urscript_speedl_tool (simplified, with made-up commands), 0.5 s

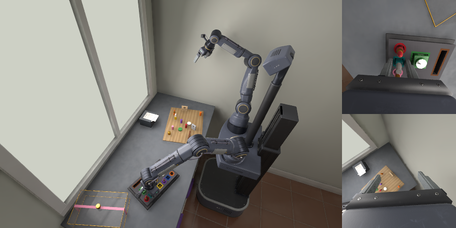R 228 657 1289, -30 88 36, 77 0 64, 105. L -118 1125 457, 0 100 0, -74 1 68, 37. Base. Camera 1169, 0 70 72, 100 0 0

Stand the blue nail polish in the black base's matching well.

right: speedl(in_tool([0.000, 0.000, 0.000, 0.00, 0.00, 0.00]), a=5)
right: rq_move(12)
left: speedl(in_tool([-0.017, -0.001, -0.060, 0.00, 0.00, 0.01]), a=5)
left: rq_move(170)
set_base([0.000, 0.000, 0.000])
